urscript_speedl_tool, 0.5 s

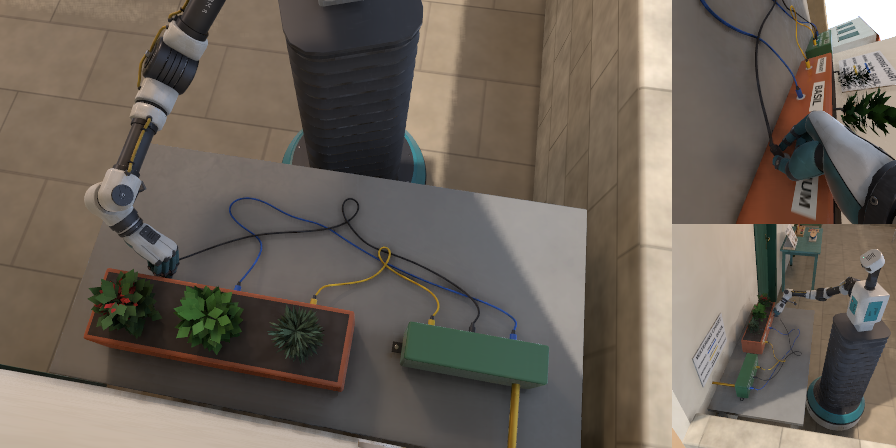R -449 1216 348, -13 84 -52, 97 0 -24, 1, tips 16 36 124, 16 60 126, 7 44 67, -10 42 60, -22 41 54. Base. Camera 2075, -3 93 36, 100 4 0

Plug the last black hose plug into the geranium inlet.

speedl(in_tool([0.002, 0.000, -0.001, 0.00, 0.00, 0.00]), a=5)
rq_move(254)
set_thumb([0.002, 0.012, -0.004])
set_index([0.002, -0.011, -0.004])
set_middle([0.000, 0.002, -0.006])
set_ring([0.000, 0.003, -0.006])
set_little([-0.002, 0.002, -0.005])
set_base([0.000, 0.000, 0.000])
